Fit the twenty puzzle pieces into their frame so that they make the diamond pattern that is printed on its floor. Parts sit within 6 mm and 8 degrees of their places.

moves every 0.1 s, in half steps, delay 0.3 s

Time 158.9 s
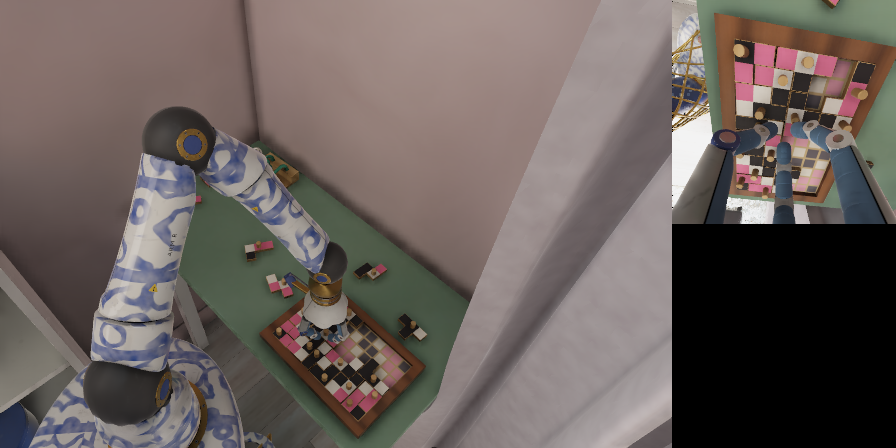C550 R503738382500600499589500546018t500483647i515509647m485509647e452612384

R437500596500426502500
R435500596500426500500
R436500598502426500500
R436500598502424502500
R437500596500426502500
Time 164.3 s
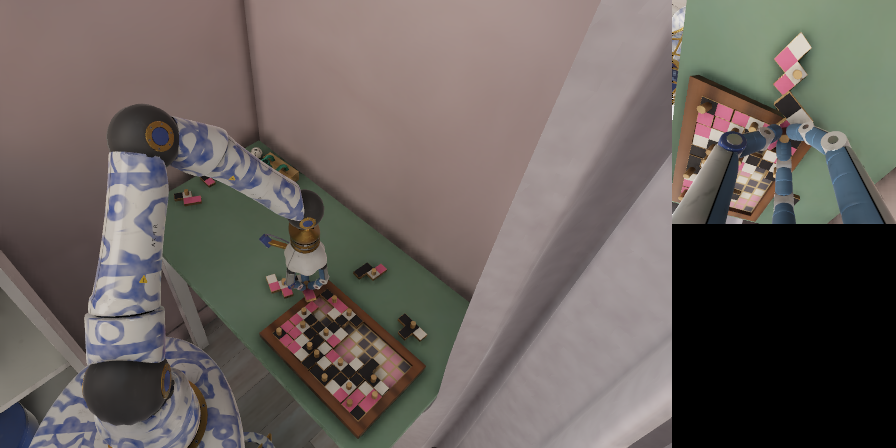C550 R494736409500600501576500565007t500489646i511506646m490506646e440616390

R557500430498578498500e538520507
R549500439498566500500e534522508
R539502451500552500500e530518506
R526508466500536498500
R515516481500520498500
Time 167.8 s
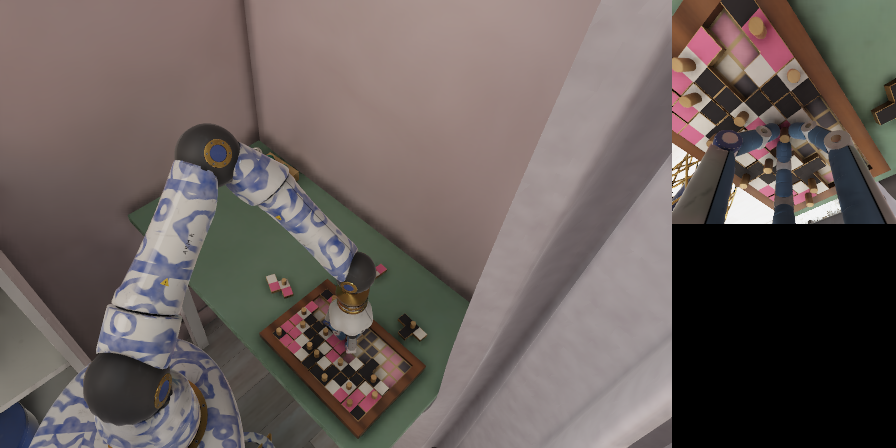C550 R517745380500600500591500458014t500485646i514508646m487507647e459627393

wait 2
R500494500
R500490500
R500482500
R500476500
R500474500
R500474500
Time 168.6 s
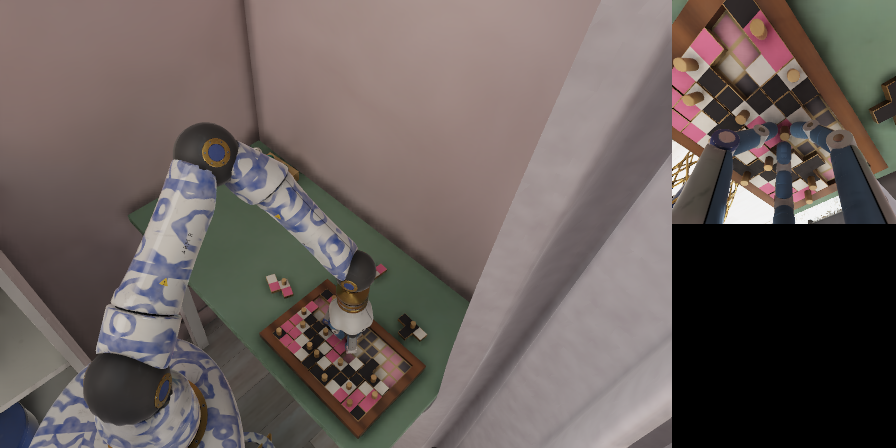C550 R517743380500600500591500458018t500483646i515508646m485508647e459626393

R502484500
R500494498
hold
hold
B501499499
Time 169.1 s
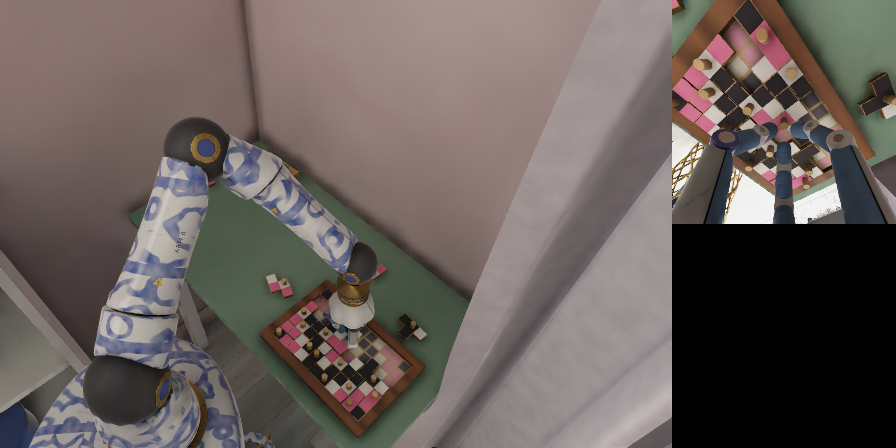C550 R517738380500600500591500458018t500483646i515508646m485508647e457623391

B506495489
B514489472
B522482457
B525480452
R502500502 B521483460
B512491477
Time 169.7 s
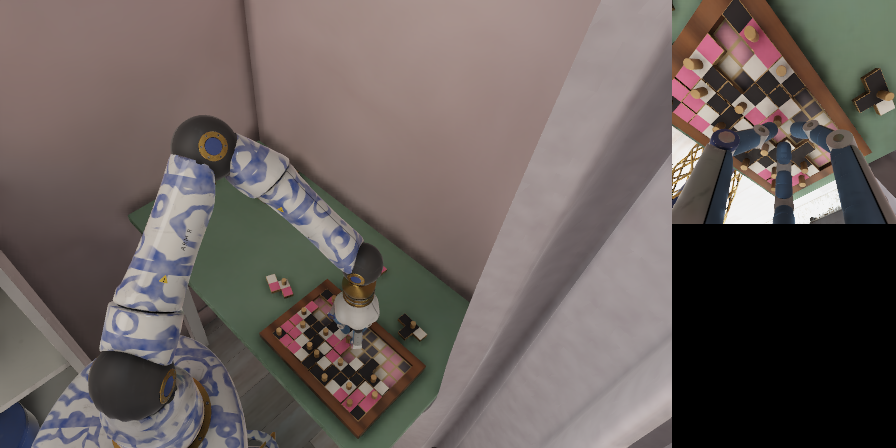C550 R520738379500600500590500456018t500483646i515508646m485508647e462622393

B506498493
B511502499
B521504498
B530506496
B533506495
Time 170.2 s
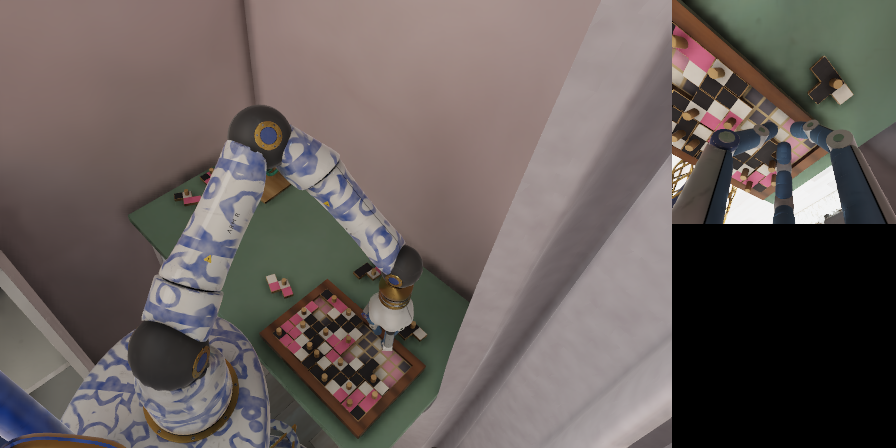C550 R536738379500600500583500444018t500483646i515508646m485508647e478623400

B529505496
B522504497
B512502498
hold
hold
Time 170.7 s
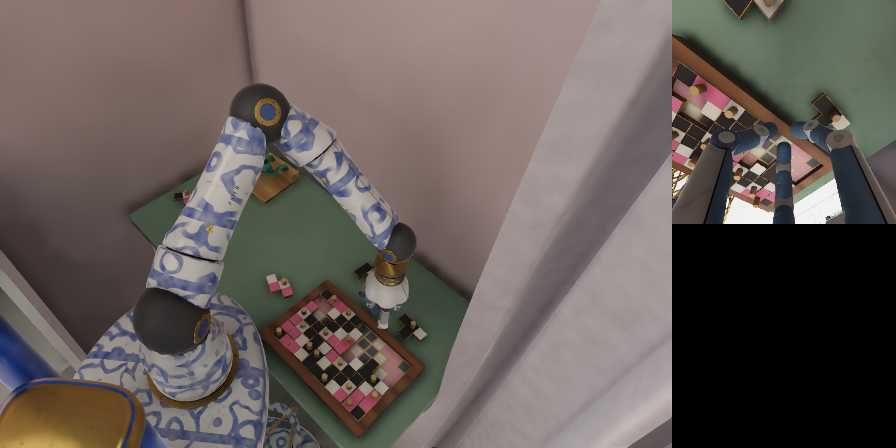C550 R535738393500600500582500443018t500483646i515508646m485508647e477623414

hold
hold
R496500503500496500500
R489500508500490500500
R473500520500476500500
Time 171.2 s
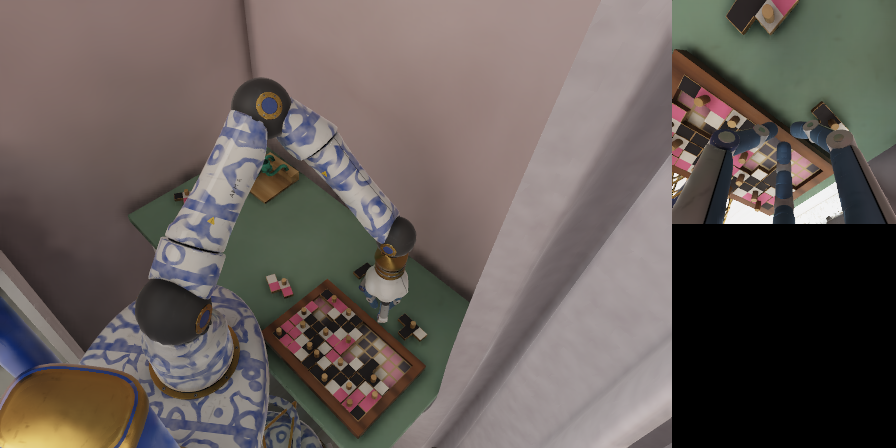C550 R535738395500600500582500443018t500483646i515508646m485508647e477623417

R458500533500460500500
R438498547500440500500
R422500558500426500500
R413500564500418500500e438470494
R413500566500418500500
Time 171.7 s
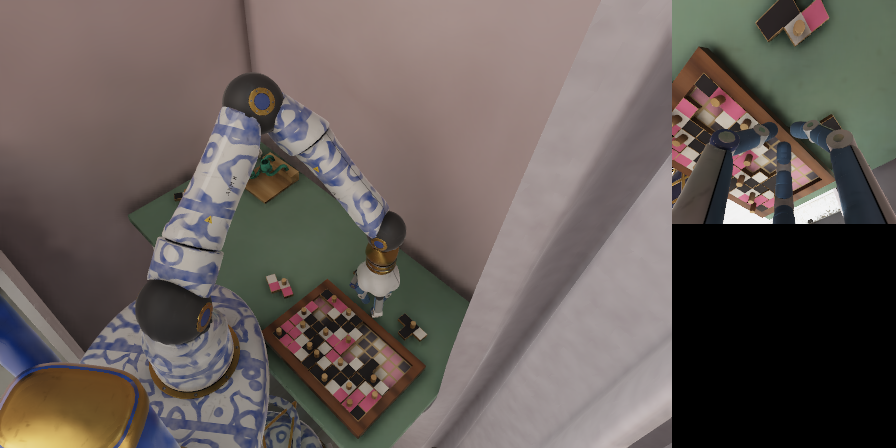C550 R531738398500600500589500455018t500483646i515508646m485508647e473620416

R413502566500418502500
R413502566500420502500
R413500564500420502500
R413498564500420500500
R413500566500418500500e450492496
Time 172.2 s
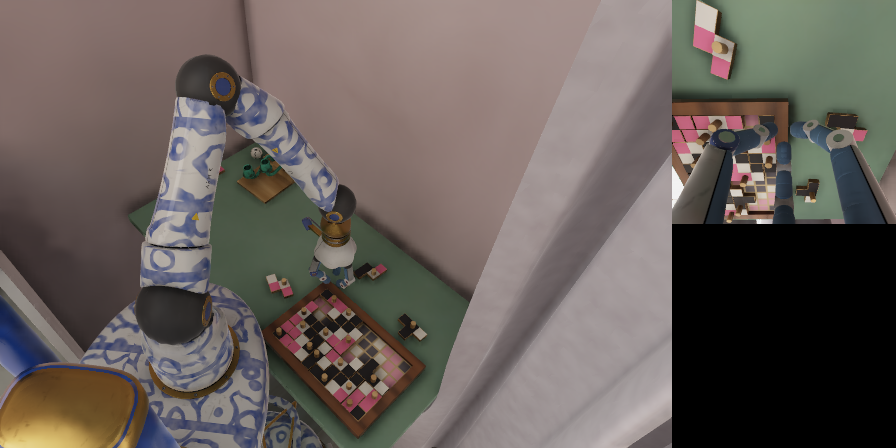C550 R507738416500600500595500532018t500483646i515508646m485508647e457611414

R413500566500418502500e453498499
R415500564500420502500
R413500564500420502500
R413500564500420502500
R413500564500418502500
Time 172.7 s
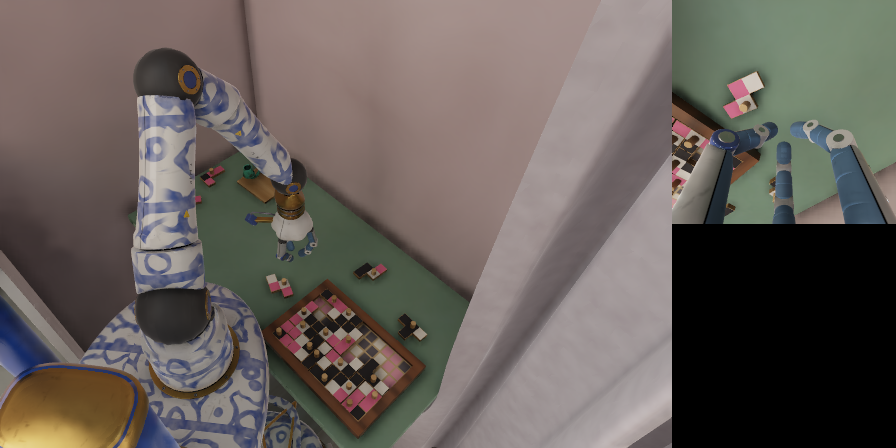C550 R483738434501600500545500589018t500483646i515508646m485508647e443608412

R413500564500418502500
R413500564502420502500e465514507
R413500564502420500500
R415500564500420500500
R415498564500418502500
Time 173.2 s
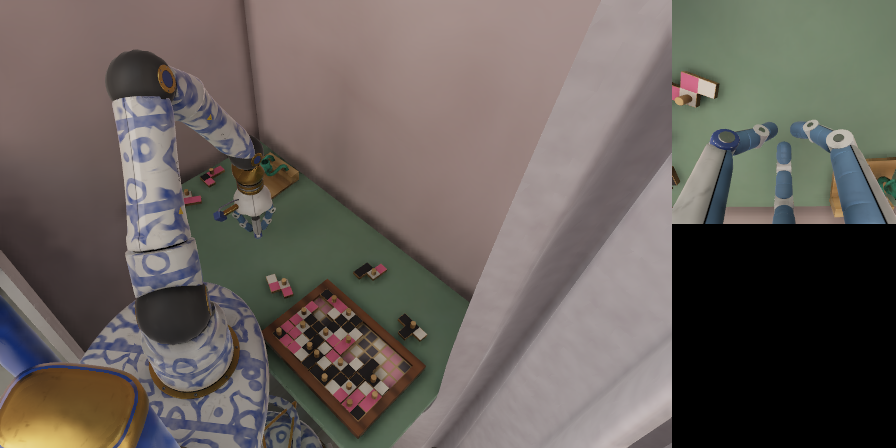C550 R459738451500600499470501595018t500483646i515508646m485508647e434610412

R415500564500420502500
R413500564502420502500
R413500566502420502500
R415500564500420502500
R416500561500422502500e480544524
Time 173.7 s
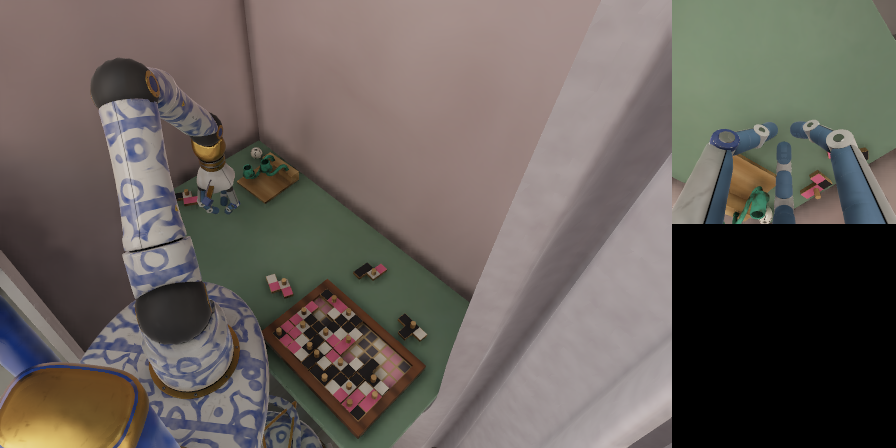C550 R436738469500600499412501547018t500483646i515508646m485508647e426616416

R429500553502432502500
R445500539502448502500
R463506528502464502500
R477512517502478502500
R491516508
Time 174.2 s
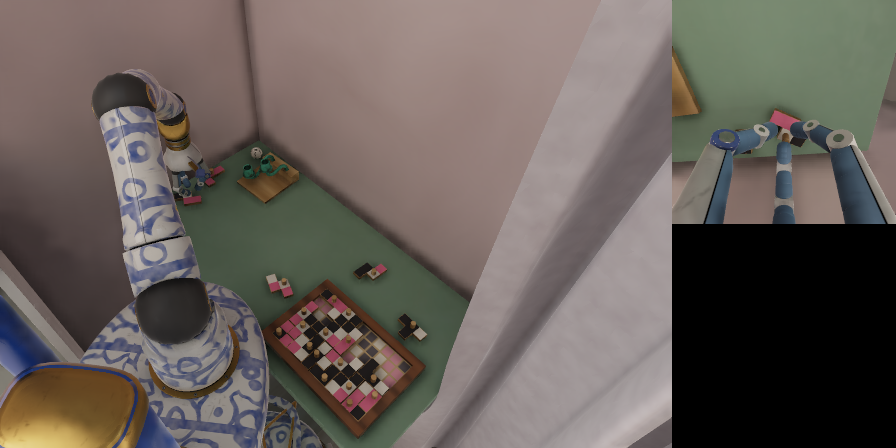C550 R413738485500600499403500476018t500483646i515508646m485508647e421627422

R498518502500498500500
R500514500
hold
hold
hold
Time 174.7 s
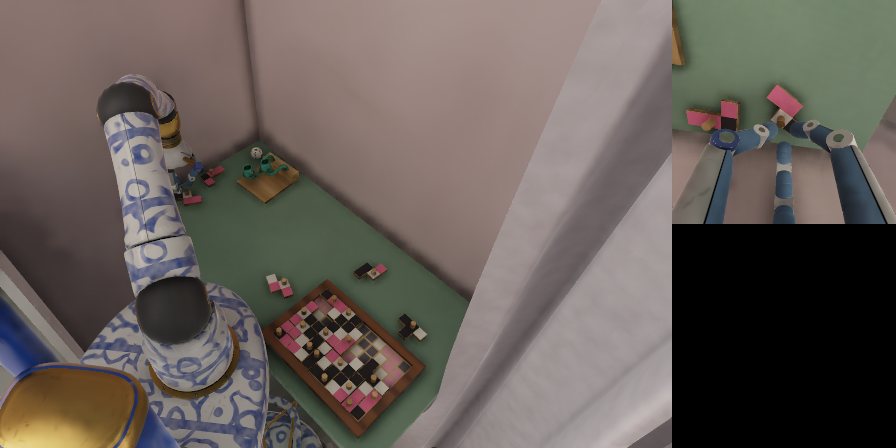C550 R407741490500600500409500458018t500483646i515508646m485508647e420632425

hold
R500500500
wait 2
R506502501
R513504502
R509506502
R504510501
R500516500
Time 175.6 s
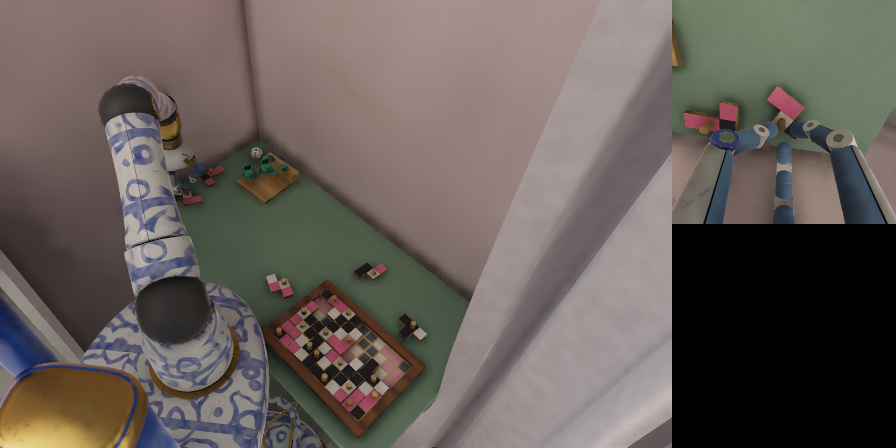C550 R408743490500600500409500458018t500483646i515508646m485508647e420633425

R500520500
R500516500
R500510500
hold
hold
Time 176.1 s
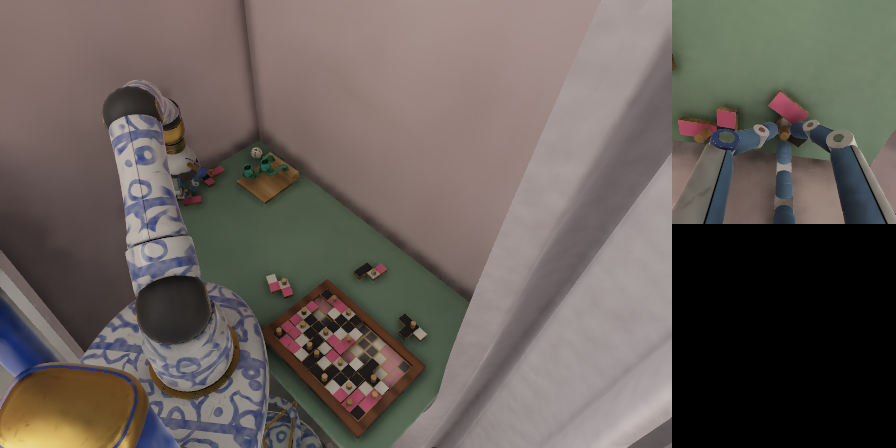C550 R409747490500600500409500458018t500483646i515508646m485508647e420635426

Rt500502500i498499500m503499500
Rt500504500i496498500m505497500
Rt500504500
Rt500504500i496498500m505497500
Rt500504500i496498500m505497499
Rt500501499i498499499m502499498
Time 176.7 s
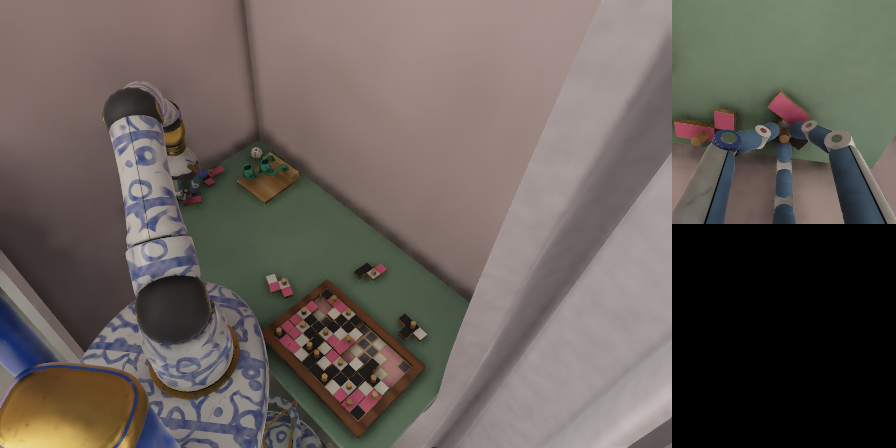C550 R409748490500600500409500458013t500486646i513507646m488507647e420636427

Rt500504498i494497497m506496496
Rt500507496i490495494m510494494
Ri490494494m511494494
hold
hold
R500494500i491495495m509495495
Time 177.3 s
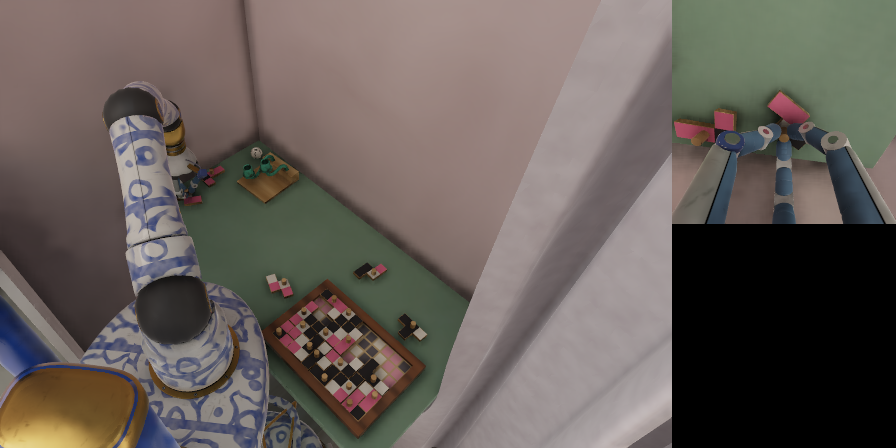C550 R409748490500600500409500458008t500488646i511506646m490505646e420636427

R502486500
R506472499500504500500
R511460496500510500500
R527444491500524500500
R544430485500540500500
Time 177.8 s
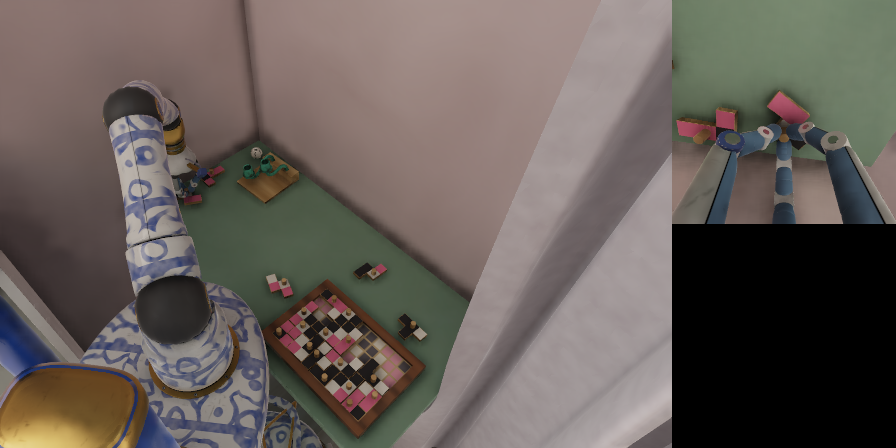C550 R409747490500600500409500458007t500488646i511506646m491505646e421635426

R563432477500560500500e512442467
R577438468498576500500e511444465
R584442463498582500500
R588444460498582498500
R585454457498582498500
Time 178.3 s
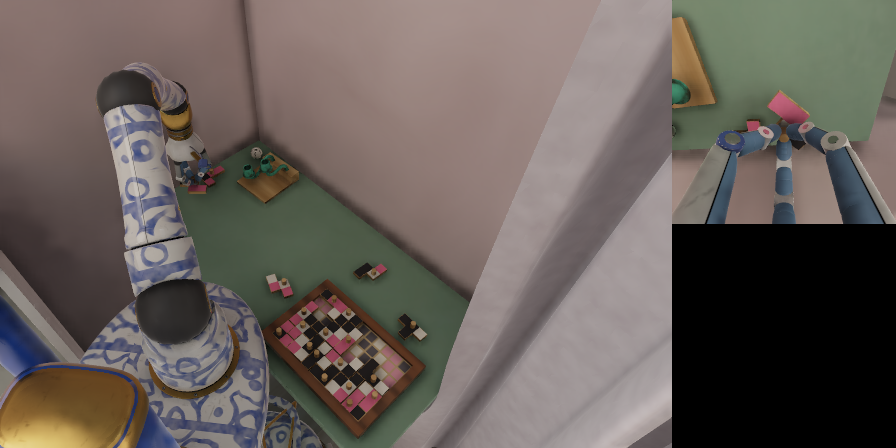C550 R418731487500600501401500488007t500488646i511506646m491505646e424622420

R583468453498582498500
R580484452498582498500
R578496450498582498500
R575508446500582498500e504488487
R574518443500582500500e503494493
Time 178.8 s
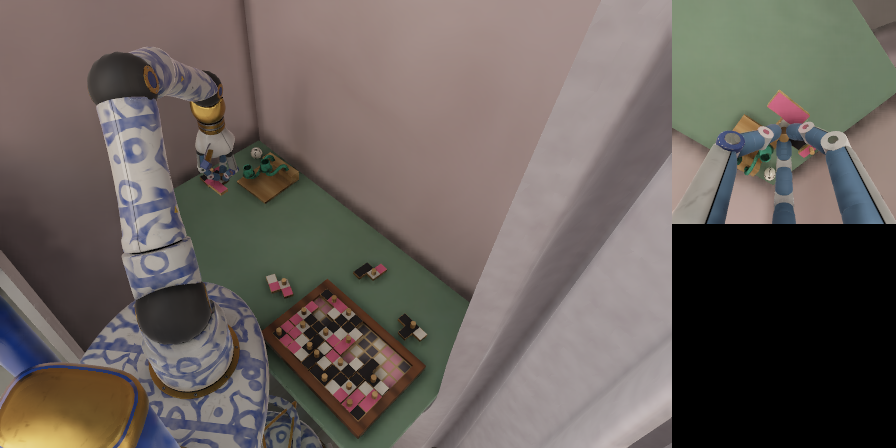C550 R441718476500600501421499561007t500488646i511506646m491505646e429609410

R572534441500582500500
R571550437498582500500
R569556435498582498500
R564554432500582498500
R559544429500580500500
